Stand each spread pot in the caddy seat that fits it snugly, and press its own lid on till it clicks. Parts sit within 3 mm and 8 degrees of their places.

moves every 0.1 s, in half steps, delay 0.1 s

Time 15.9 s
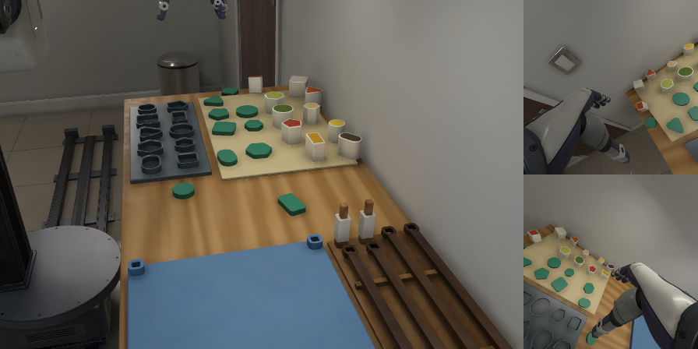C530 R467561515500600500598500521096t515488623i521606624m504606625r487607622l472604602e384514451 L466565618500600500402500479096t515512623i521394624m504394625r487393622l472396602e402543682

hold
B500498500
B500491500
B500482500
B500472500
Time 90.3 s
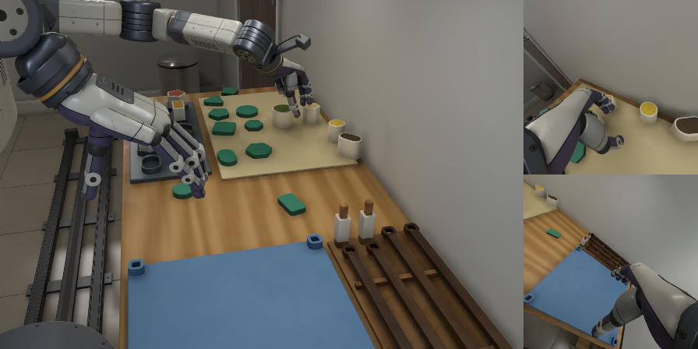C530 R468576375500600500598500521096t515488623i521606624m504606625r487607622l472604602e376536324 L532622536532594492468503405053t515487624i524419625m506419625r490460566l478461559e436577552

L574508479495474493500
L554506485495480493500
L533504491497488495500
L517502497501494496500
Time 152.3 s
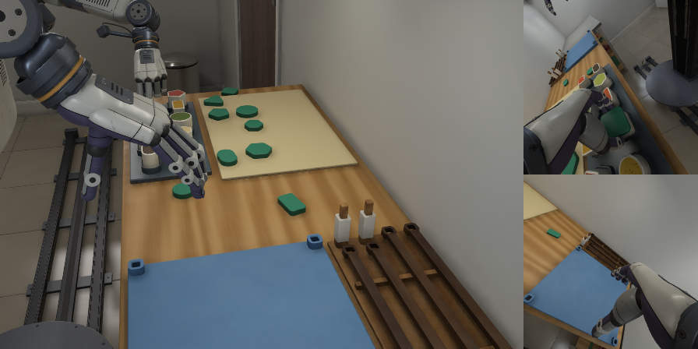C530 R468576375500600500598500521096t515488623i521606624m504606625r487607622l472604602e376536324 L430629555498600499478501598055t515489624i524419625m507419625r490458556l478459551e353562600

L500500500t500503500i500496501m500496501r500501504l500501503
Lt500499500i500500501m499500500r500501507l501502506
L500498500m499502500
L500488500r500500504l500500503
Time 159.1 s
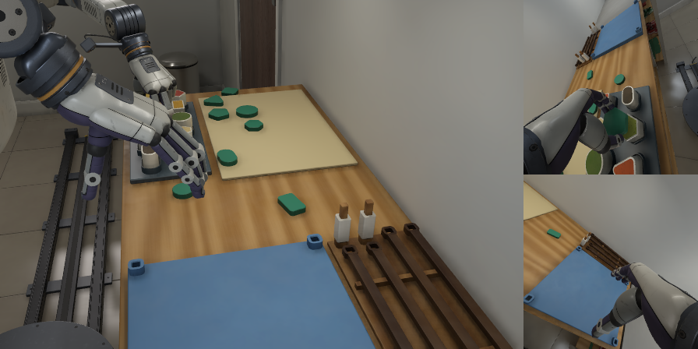C530 R468576375500600500598500521096t515488623i521606624m504606625r487607622l472604602e376536324 L439622518500600500433500575049t516485624i524421625m506421625r490458556l478458551e372563600

L494512501
hold
hold
hold
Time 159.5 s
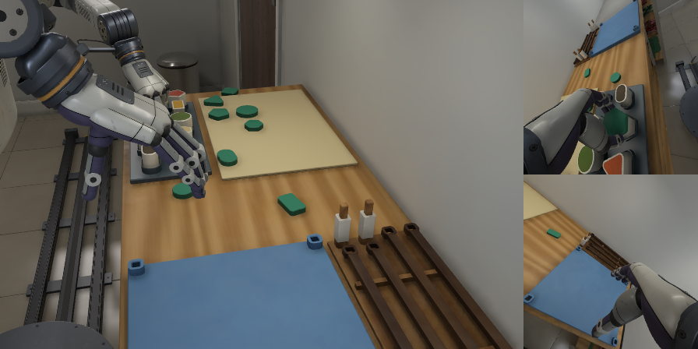C530 R468576375500600500598500521096t515488623i521606624m504606625r487607622l472604602e376536324 L438624518500600500433500575049t516485624i524421625m506421625r490458556l478458551e372563600

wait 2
L502504498
L504506499
L502510498
L500512500
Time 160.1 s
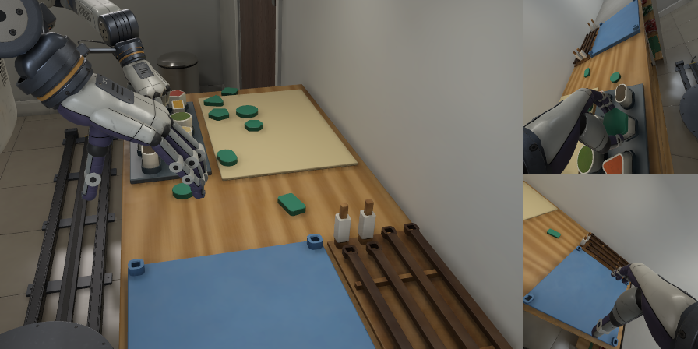C530 R468576375500600500598500521096t515488623i521606624m504606625r487607622l472604602e376536324 L438624518500600500433500575049t516485624i524421625m506421625r490458556l478458551e372564600

L500514500498500500500
L500514500
L500514500
L500516500
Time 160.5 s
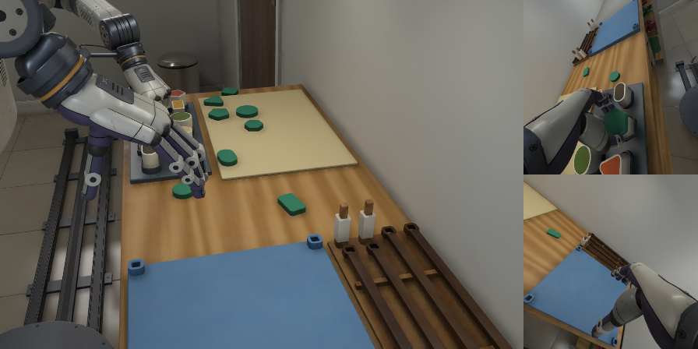C530 R468576375500600500598500521096t515488623i521606624m504606625r487607622l472604602e376536324 L438627518500600499433500575049t516485624i524421625m506421625r490458556l478458551e372564600

L500514500
L500518500
L502520500
L502522500t502457486r500499500
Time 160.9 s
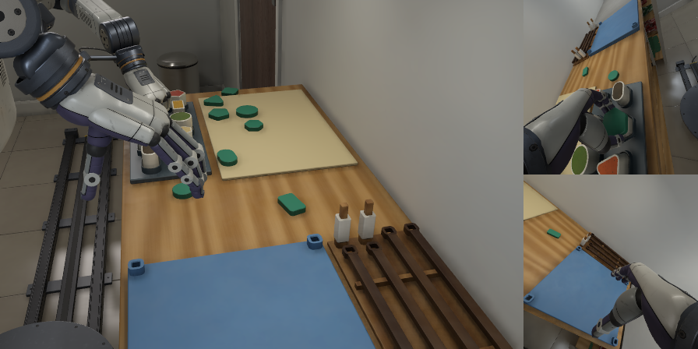C530 R468576375500600500598500521096t515488623i521606624m504606625r487607622l472604602e376536324 L438628518500600499433501575049t516485624i524421625m506421624r490458556l478458551e372565600

hold
hold
hold
L502512502
L500504502t502466492i498516498m500515497
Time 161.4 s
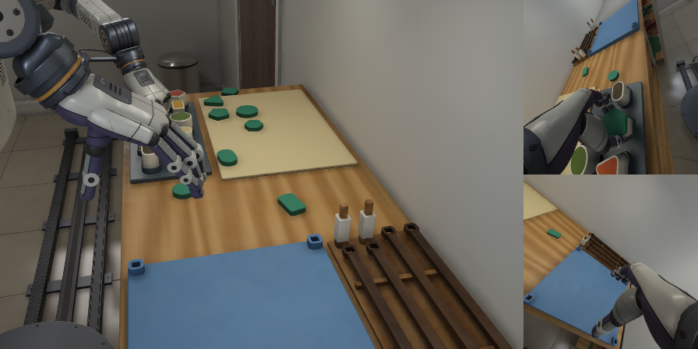C530 R468576375500600500598500521096t515488623i521606624m504606625r487607622l472604602e376536324 L438628517500600499433501575049t516486624i524422624m506422624r490457556l478458551e373565600

Lt501488499i499506500m500505500
Lt500501500i500499500m500499500
L500506502t500503500i500497500m500497500
Lt500504500i500495500m500496500
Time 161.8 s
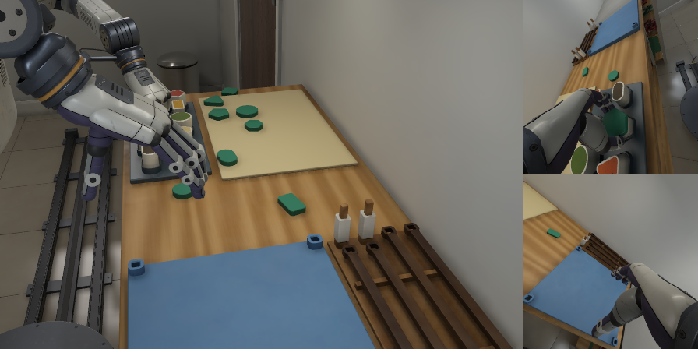C530 R468576375500600500598500521096t515488623i521606624m504606625r487607622l472604602e376536324 L438628517500600499433501575053t516488624i524420625m506420624r490457556l478458551e372565600

Lt500508499i500492500m500492500r500502503l500501504
Lt499505500m500492501r500503504l500501503
Lt499501500i500499500m500498501r500502507l501502506
L500496500l500500503
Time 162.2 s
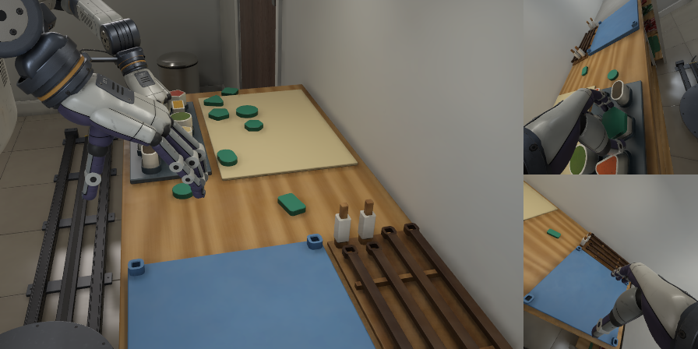C530 R468576375500600500598500521096t515488623i521606624m504606625r487607622l472604602e376536324 L438629518500600499433500575067t515494624i524413625m506412625r490460561l478460554e372565600

L502486500t500498500r500500504l500500503
L502474498500498500500t500494500i500506500m500505500r500500503l500501503
L512472490500494500500m500505500l501501503
L527478481500486500500t500495500m500505500e538492494
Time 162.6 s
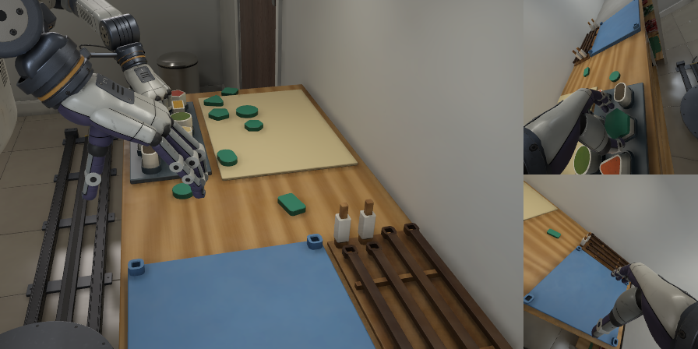C530 R468576375500600500598500521096t515488623i521606624m504606625r487607622l472604602e376536324 L439625517500600499432500573056t515489624i524419625m506418625r490460565l478461559e373564600

L553488464500476500500t500496500i500502500m500502499
L572496452502466500500t500489499i500506500m500505499r500500498l500500498
L582500442500462500500t500498500i500502500m500502500r501500500l501500500
L584500440500460498500t500502500i500499500m500500501r500500501l500500501
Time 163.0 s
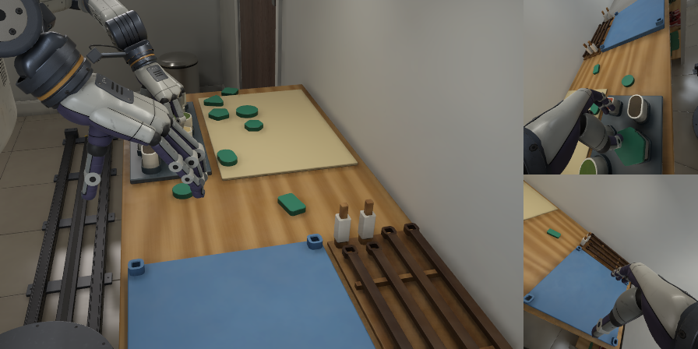C530 R468576375500600500598500521096t515488623i521606624m504606625r487607622l472604602e376536324 L449623510499600500421500561045t515482624i524423625m506422625r490460565l479461558e385565597

L585500438500458498500l500500501
L587498439500456498500
L587500439500458500500e606510423
L586500441500458500500
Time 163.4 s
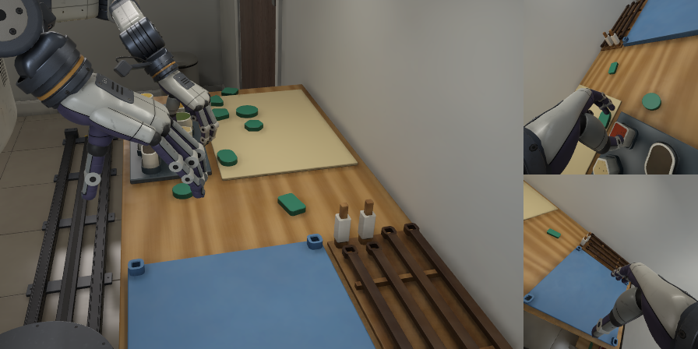C530 R468576375500600500598500521096t515488623i521606624m504606625r487607622l472604602e376536324 L466623498500600500407500536051t515486624i524421625m506421626r490460566l479461560e408569586

L586500441500458498500
L585500438500458498500
L585502438500458498500
L587500439500458498500
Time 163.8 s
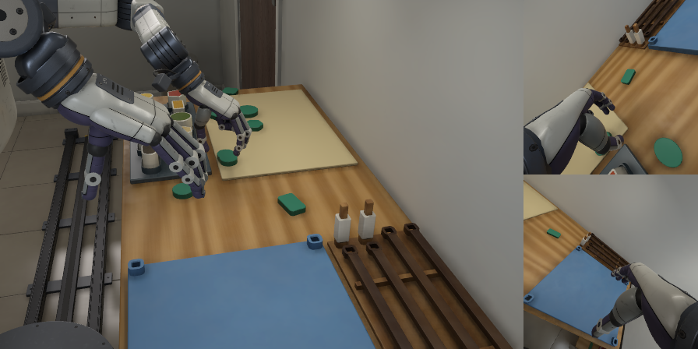C530 R468576375500600500598500521096t515488623i521606624m504606625r487607622l472604602e376536324 L486623485500600500400500504051t515486624i524421625m506421626r490460566l478461560e430572564

L586500441500458498500e562498391
L584500440502460500500
L584500440502460500500
L584504440500460498500
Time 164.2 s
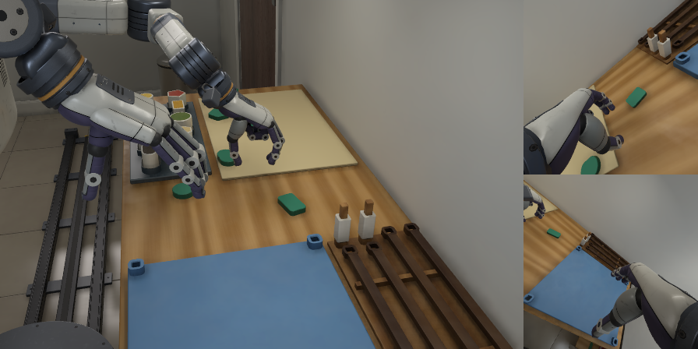C530 R468576375500600500598500521096t515488623i521606624m504606625r487607622l472604602e376536324 L503623473499600500403499476051t515486624i524421625m506421626r490460566l478461560e441572542

L579518445500460498500
L567534455500466498500
L541548472500478498500
L519554488
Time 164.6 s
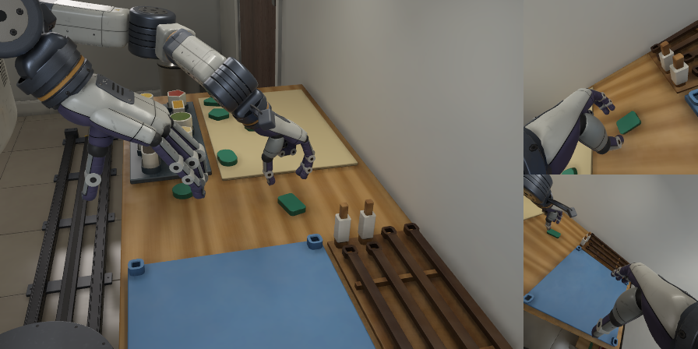C530 R468576375500600500598500521096t515488623i521606624m504606625r487607622l472604602e376536324 L516628464500600500410500455051t515486624i524420625m506421626r490460566l478461560e445574524

L506544499
L502526502
L502512502
hold
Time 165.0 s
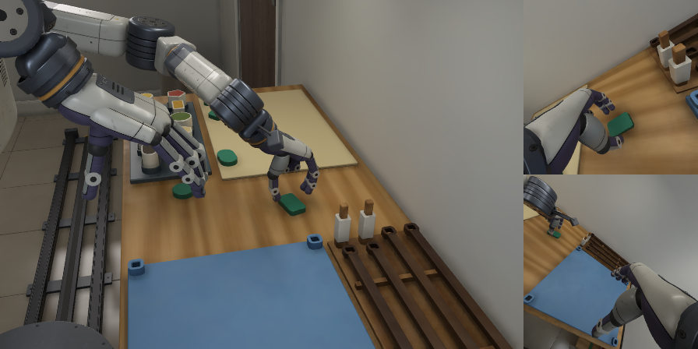C530 R468576375500600500598500521096t515488623i521606624m504606625r487607622l472604602e376536324 L517635463500600500411501454051t515486624i524420625m506421626r490460566l478461560e444578519

hold
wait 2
L500512500
L498524500t500495500i500505500m500505499e498506498
L498530498
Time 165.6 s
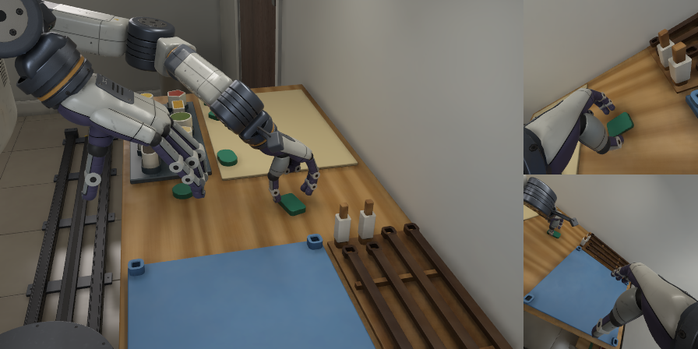C530 R468576375500600500598500521096t515488623i521606624m504606625r487607622l472604602e376536324 L517636464501600500411501454051t515486624i524420625m506421626r490460566l478461560e444579519

L500522498t500498500i500500501m500501500
L500512498t500492499i500502500m500503500r500500499l500500499
Lt500501500i500500501m500499500r500500499l501500500
Lt500493499i500505499m500504499l501500499
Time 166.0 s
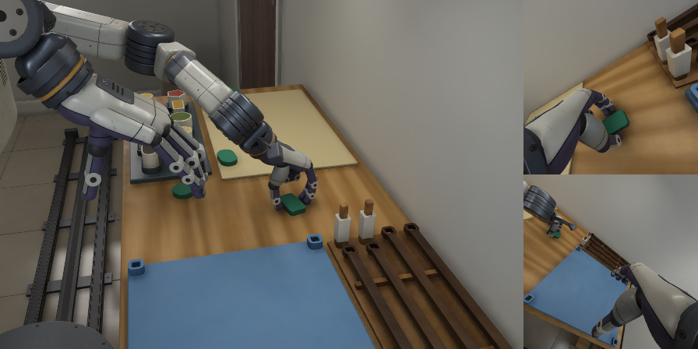C530 R468576375500600500598500521096t515488623i521606624m504606625r487607622l472604602e376536324 L517640463501600500411501454043t515482624i524423626m506424625r490460566l478461559e444580518

Lt500502501i500501500m500500501r500500501l500500501
Lm500500501
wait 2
Lt500495500i500505500m500506500
hold
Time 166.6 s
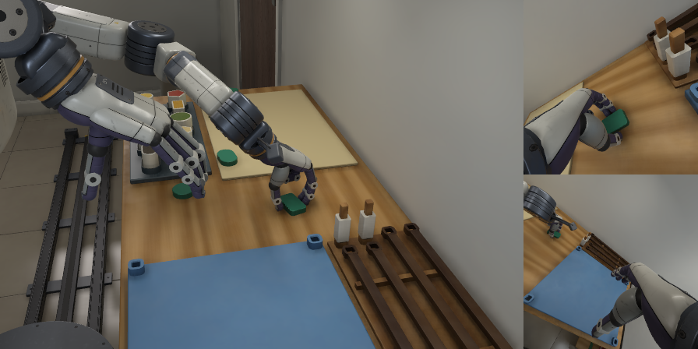C530 R468576375500600500598500521096t515488623i521606624m504606625r487607622l472604602e376536324 L517640463501600500411501454040t515481625i524426625m506426626r490460567l478461560e444580518

Lt500494500i500505500m500506500
Lt500499500m500501500
Lt501484496i499507498m500508497r500500498l501500499
Lt503468489i498515495m499515493r500500497l501500497
L500500500t505458481i497520493m499521490
L500488500t504459482m499520491r500500497l501500497
